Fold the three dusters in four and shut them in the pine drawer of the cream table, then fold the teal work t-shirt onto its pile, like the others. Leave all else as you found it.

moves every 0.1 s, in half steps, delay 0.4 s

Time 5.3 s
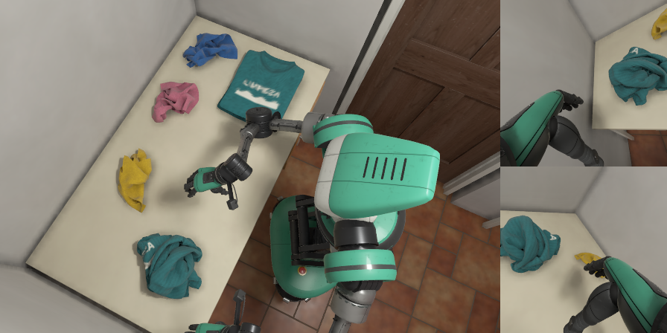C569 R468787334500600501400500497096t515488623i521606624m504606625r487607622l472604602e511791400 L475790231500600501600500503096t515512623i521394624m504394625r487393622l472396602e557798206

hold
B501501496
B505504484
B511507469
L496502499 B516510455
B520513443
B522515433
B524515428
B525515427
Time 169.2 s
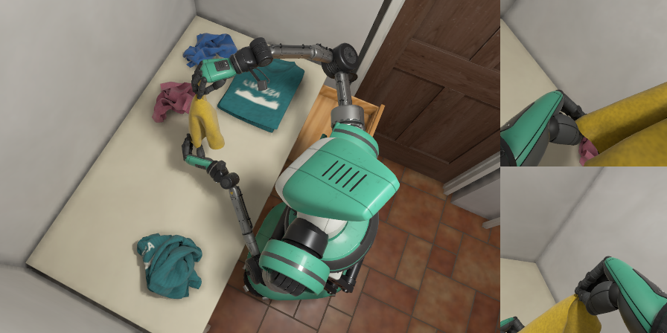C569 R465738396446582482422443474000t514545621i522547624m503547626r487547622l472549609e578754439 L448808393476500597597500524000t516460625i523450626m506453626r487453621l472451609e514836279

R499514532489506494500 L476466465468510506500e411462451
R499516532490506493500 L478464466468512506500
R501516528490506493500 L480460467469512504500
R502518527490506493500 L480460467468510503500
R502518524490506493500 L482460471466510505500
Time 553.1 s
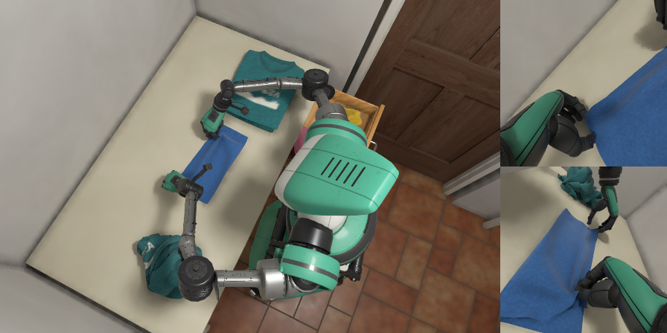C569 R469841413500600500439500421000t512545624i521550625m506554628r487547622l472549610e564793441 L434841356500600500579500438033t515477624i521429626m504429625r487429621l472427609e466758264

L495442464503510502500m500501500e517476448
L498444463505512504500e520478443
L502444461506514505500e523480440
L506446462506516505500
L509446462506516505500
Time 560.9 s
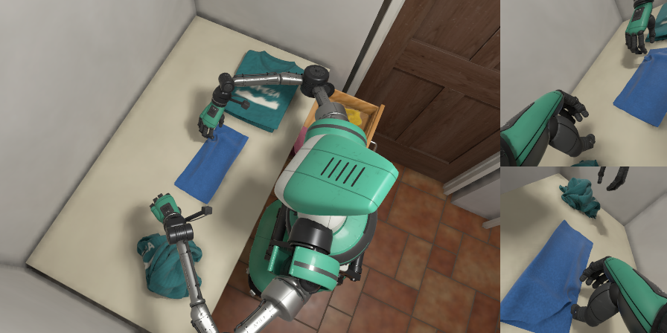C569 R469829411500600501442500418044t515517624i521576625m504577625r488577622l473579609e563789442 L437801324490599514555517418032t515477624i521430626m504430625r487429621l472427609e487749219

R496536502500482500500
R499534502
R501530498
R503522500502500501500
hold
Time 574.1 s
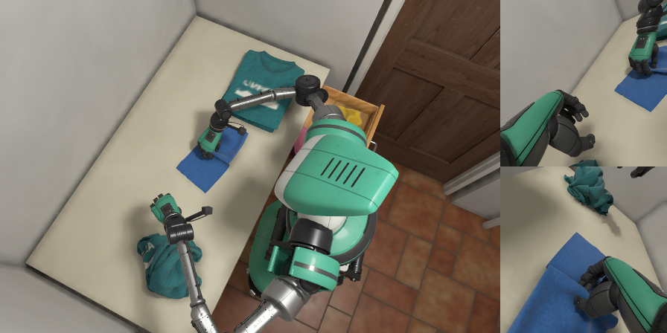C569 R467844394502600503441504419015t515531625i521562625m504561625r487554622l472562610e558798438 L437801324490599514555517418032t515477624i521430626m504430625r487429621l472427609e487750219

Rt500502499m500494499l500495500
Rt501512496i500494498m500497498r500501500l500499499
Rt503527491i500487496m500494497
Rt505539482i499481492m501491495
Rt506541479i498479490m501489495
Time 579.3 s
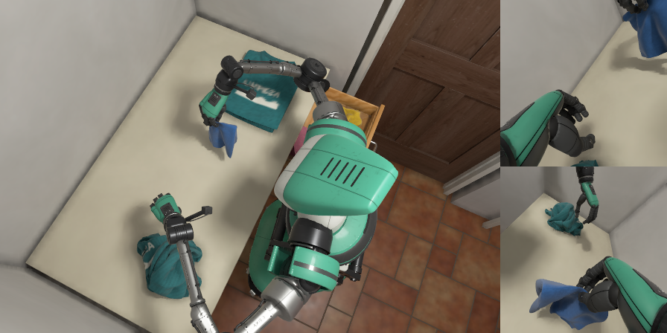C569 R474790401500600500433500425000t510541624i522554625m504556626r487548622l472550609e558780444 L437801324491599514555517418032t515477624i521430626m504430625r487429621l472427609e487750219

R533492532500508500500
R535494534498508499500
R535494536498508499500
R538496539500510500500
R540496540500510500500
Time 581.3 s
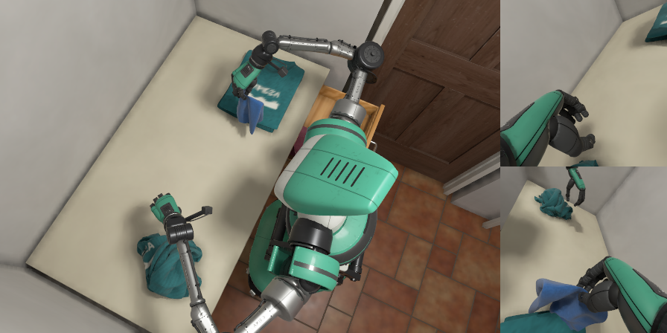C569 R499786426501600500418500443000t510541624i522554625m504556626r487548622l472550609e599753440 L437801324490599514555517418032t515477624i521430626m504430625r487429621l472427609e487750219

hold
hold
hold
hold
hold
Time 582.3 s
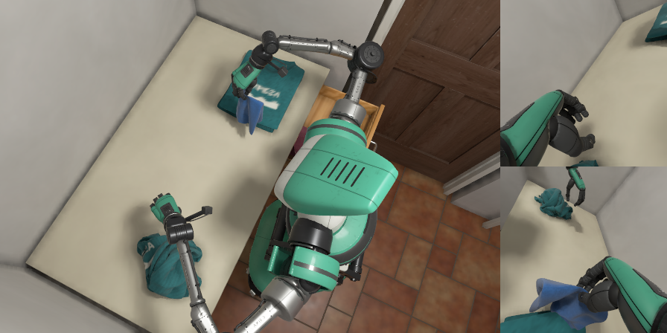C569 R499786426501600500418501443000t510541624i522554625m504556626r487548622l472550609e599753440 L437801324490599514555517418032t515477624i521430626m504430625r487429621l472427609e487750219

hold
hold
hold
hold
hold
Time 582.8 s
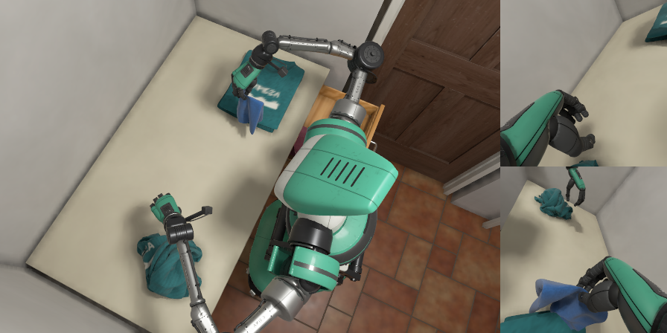C569 R499786426501600500418501443000t510541624i522554625m504556626r487548622l472550609e599753440 L437801324490599514555517418032t515477624i521430626m504430625r487429621l472427609e487750219

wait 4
B500500499
B499501494
B498504486
B497507477
B496510467
B495512458
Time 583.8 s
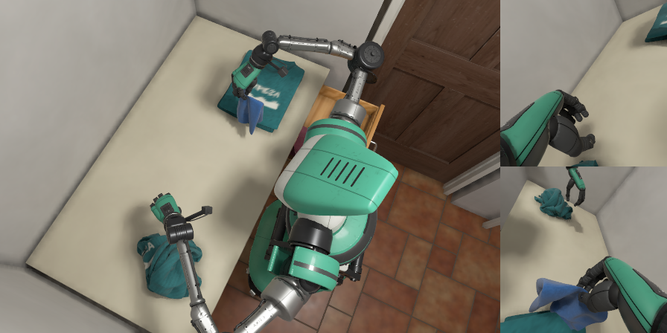C569 R499786426501600500418501443000t510541624i522554625m504556626r487548622l472550609e599753440 L437801324491599514555517418032t515477624i521430626m504430625r487429621l472427609e486750219

B494514450
B494516442
B493518435
B492520429
B491522425
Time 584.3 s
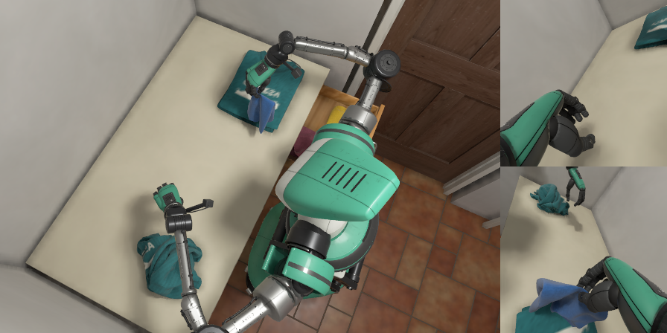C569 R513786428501600500412501453000t510541624i522554625m504556626r487548622l472550609e612753432 L439801334492599515545517412032t515477624i521430626m504430625r487429621l472427609e478750224

B491523421
B491523418
B491524417
B491524417
B492523418
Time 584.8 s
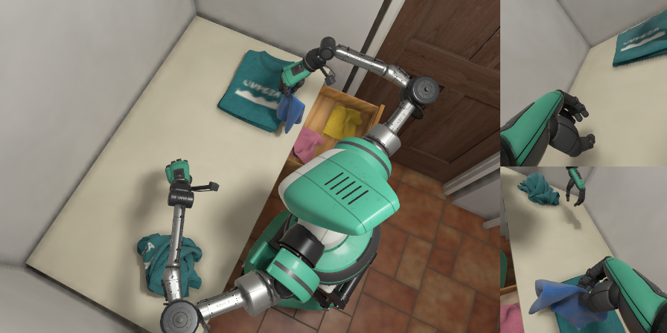C569 R543786427500600500403500476000t510541624i522554625m504556626r487548622l472550609e638753408 L448801355496599516522517404032t515477624i521430626m504430625r487429621l472427609e458750238

B492523420
B491522423
B491521427
R501498498 B493519433
B493517439
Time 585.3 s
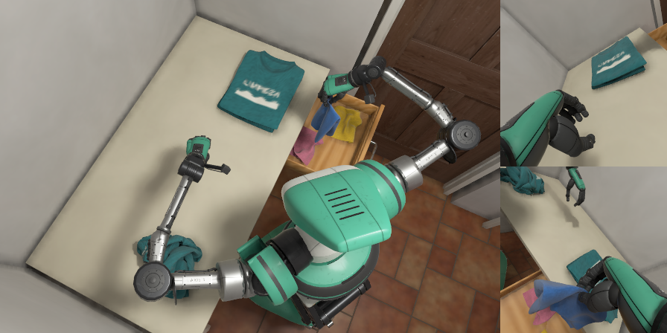C569 R574786418500600500400500504000t510541624i522554625m504556626r487548622l472550609e662753369 L463801375501599517495517402032t515477624i521430626m504430625r487429621l472427609e439750262

B494515446
B495513454
B496511463
B496508472
B497505482
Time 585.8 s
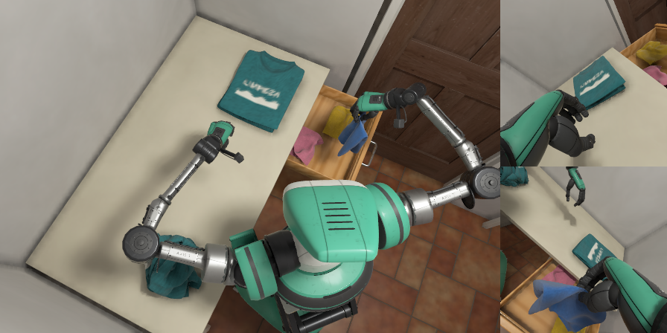C569 R602786400500600500405500532000t510541624i522554625m504556626r487548622l472550609e673752332 L483801390506599516467517407032t515477624i521430626m504430625r487429621l472427609e430749285

B499502492
hold
hold
hold
hold
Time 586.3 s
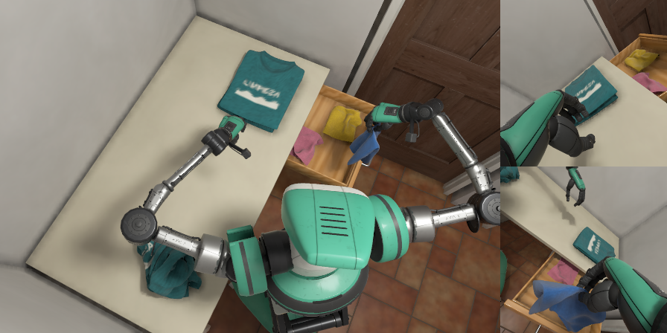C569 R611786391500600500409500542000t510541624i522554625m504556626r487548622l472550609e674752313 L492801393507599515458517411032t515477624i521430626m504430625r487429621l472427609e427750298

hold
hold
hold
hold
hold
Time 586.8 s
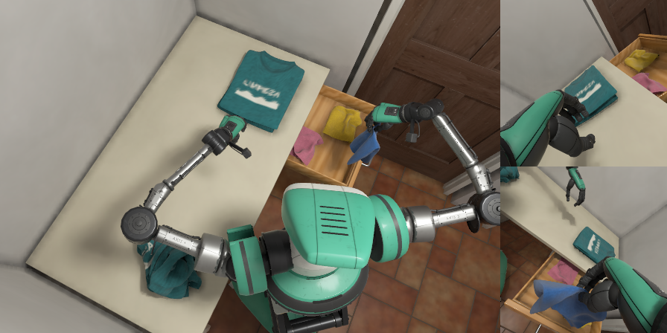C569 R612786391500600499409501542000t510541624i522554625m504556626r487548622l472550609e674753313 L492801394507599515457517411032t515477624i521430626m504430625r487429621l472427609e427750298

hold
hold
hold
hold
hold
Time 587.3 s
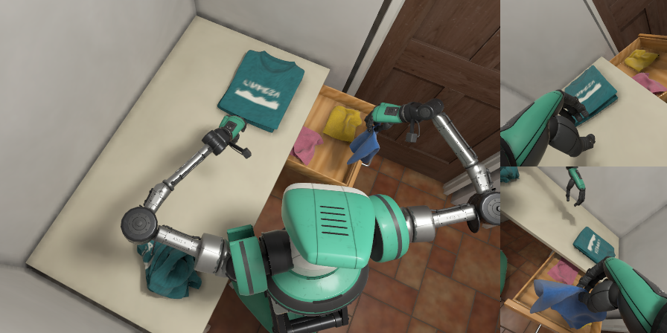C569 R612786391500600499409501542000t510541624i522554625m504556626r487548622l472550609e674753313 L492801394507599515458517411032t515477624i521430626m504430625r487429621l472427609e427750298

hold
hold
hold
hold
hold
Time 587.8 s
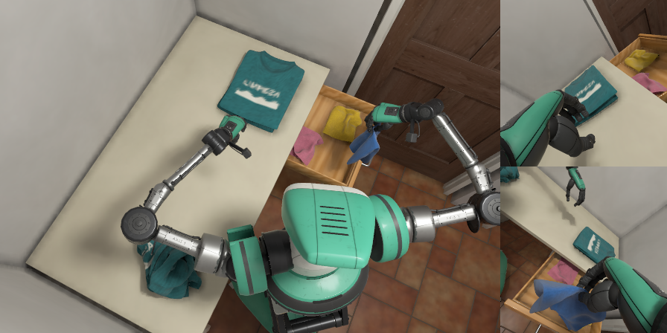C569 R612786391500600499409501542000t510541624i522554625m504556626r487548622l472550609e674753313 L492801394507599515458517411032t515477624i521430626m504430625r487429621l472427609e427750298

hold
R508506496
R519514492
R528524486500502500500
R533530482
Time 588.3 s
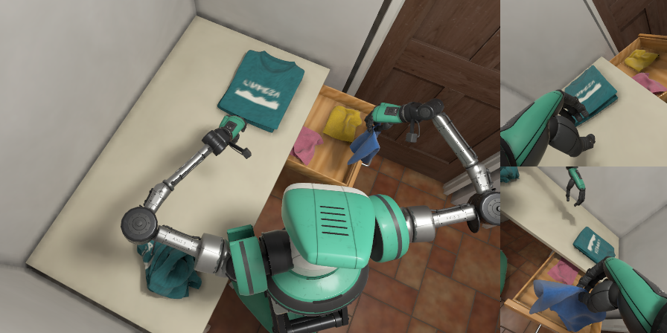C569 R612786391500600499409501542000t510541624i522554625m504556626r487548622l472550609e674753313 L492801394507599515458517411032t515477624i521430626m504430625r487429621l472427609e427750298

R536536482
R535538484500502500500
R531538486
R528538486
R527540488
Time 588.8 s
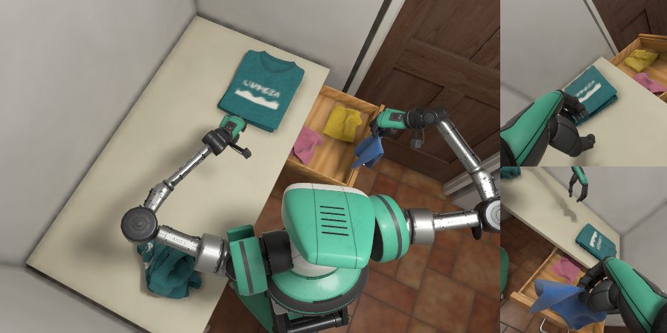C569 R618792388500600499409500542000t510541624i522554625m504556626r487548622l472550609e674749306 L492801394507599515457517411032t515477624i521430626m504430625r487429621l472427609e427750298

R526540489501502498500
R521542488
R518542489
R517544490
R516546492
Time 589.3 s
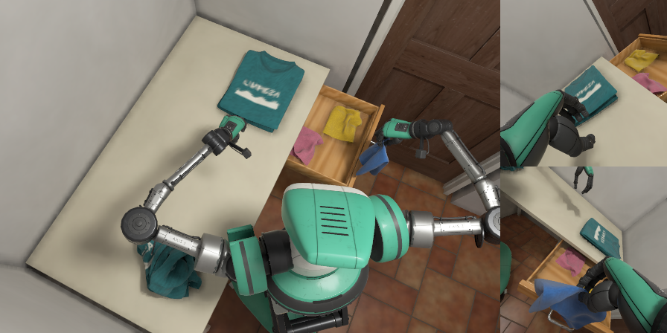C569 R625801385500600499410500543000t510541624i522554625m504556626r487548622l472550609e674746299 L492801394507599515458517411032t515477624i521430626m504430625r487429621l472427609e427750298

R515548494
R515548494
R513550492
R512550494
R509550494
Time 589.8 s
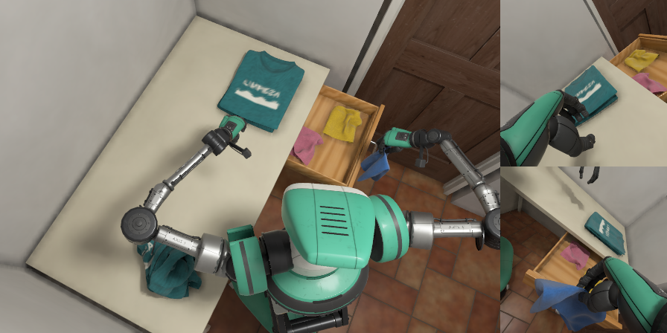C569 R630814382500600500410500543000t510541624i522554625m504556626r487548622l472550609e673746296 L492801394507599515458517411032t515477624i521430626m504430625r487429621l472427609e427750298

R505548496
R501550498
R496550502
R489550504
R482548507
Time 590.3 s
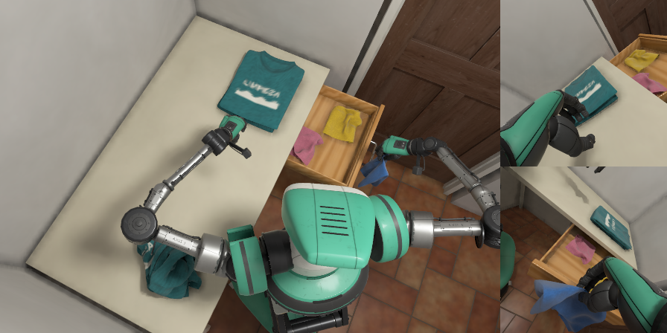C569 R633828381500600500410500543000t510541624i522554625m504556626r487548622l472550609e674748298 L492801394507599515458517411032t515477624i521430626m504430625r487429621l472427609e427750298

R477542510
R473532512500502497500
R465522516499502494500
R458514519498500493500
R452510521498500493500
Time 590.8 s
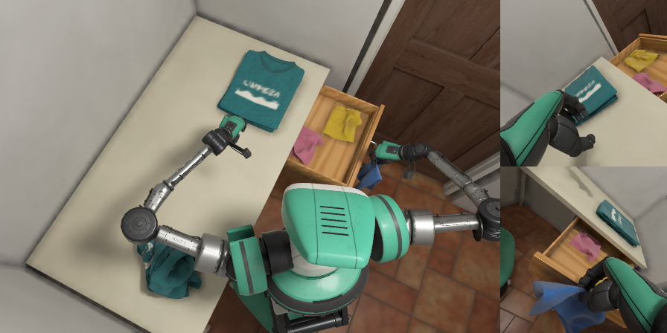C569 R631841382500600500410500543000t510541624i522554625m504556626r487548622l472550609e675752304 L492801394507599515458517411032t515477624i521430626m504430625r487429621l472427609e427750298

R449508525496500492500
R449510525496500492500
R453512523496500492500m501486493
R453510523498500493500
R452510521498498493500
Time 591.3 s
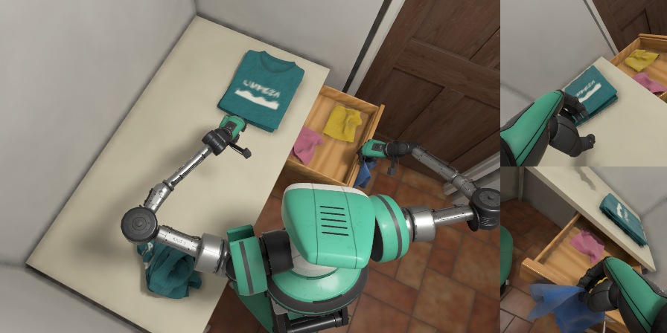C569 R620847387505600497410506544000t510541624i522554625m504556626r487548622l472550609e675758313 L492801394507599515458517411032t515477624i521430626m504430625r487429621l472427609e427750298

R452512521498498493500
R454514521498500493500
R456514522498500496500
R456516519500500497500
R457518520
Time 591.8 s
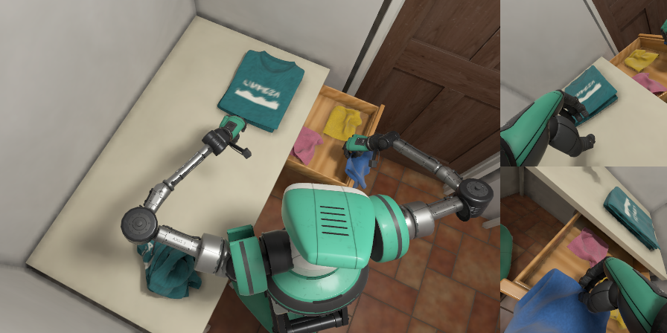C569 R608850393513599494411514543000t510541624i522553625m504557627r487548622l472550609e673768325 L492801394507599515457517411032t515477624i521430626m504430625r487429621l472427609e427750298

R458518519
R466516515
R477512510
R488506506
hold
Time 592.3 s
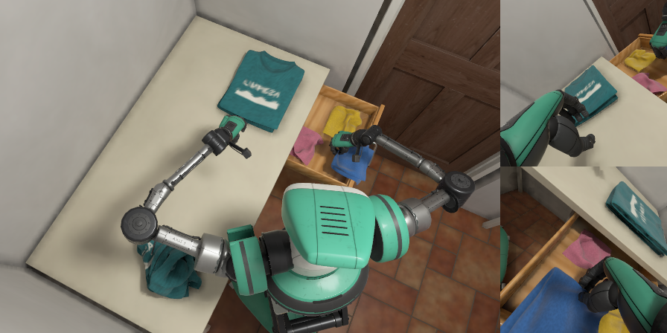C569 R598854398516598492412518543000t510541624i522553625m504557627r487548622l472550609e668780335 L492801394507599515457517411032t515477624i521430626m504430625r487429621l472427609e427750298

hold
hold
hold
hold
hold
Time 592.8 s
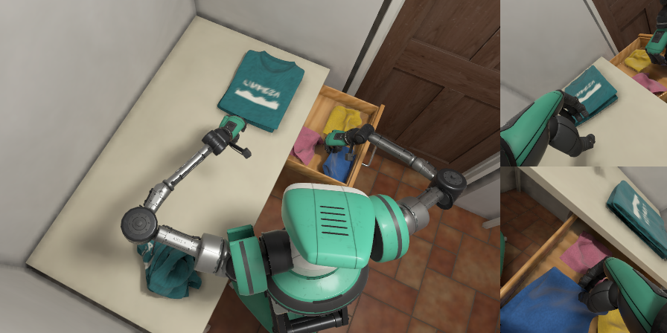C569 R592856401516598493412517543000t510541624i522553625m504557627r487548622l472550609e664784339 L492801394507599515457517411032t515477624i521430626m504430625r487429621l472427609e427750298

hold
R496502502
R491508506498500499500
R486514509
R483516512500498497500
R483518512500498497500
R483520512500500497500
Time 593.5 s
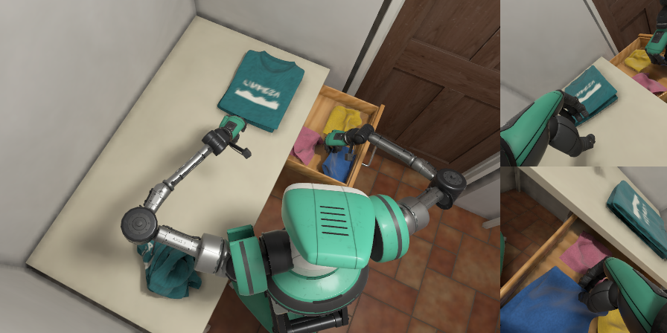C569 R592856401516598493412517543000t510541624i522553625m504557627r487548622l472550609e664784339 L492801394507599515458517411032t515477624i521430626m504430625r487429621l472427609e427750298

R483520512500500497500
R482520511498500496500
R482522511498500496500
R483522512498500496500
R484520511498500496500
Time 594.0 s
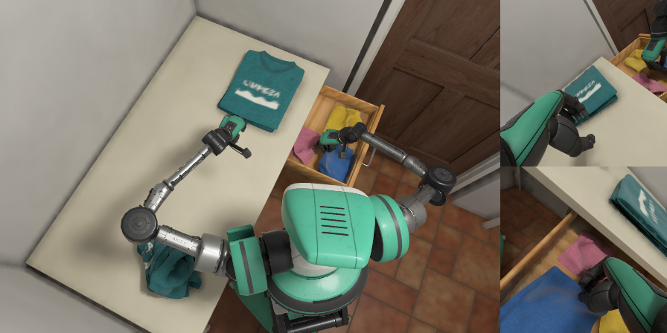C569 R588862405518598491412520543000t510541624i522553625m504557627r487548622l472550609e660789343 L492801394507599515458517411032t515477624i521430626m504430625r487429621l472427609e427750298

R484520511498500496500
R483522512
R484520511500500497500
R487516508
R489512504
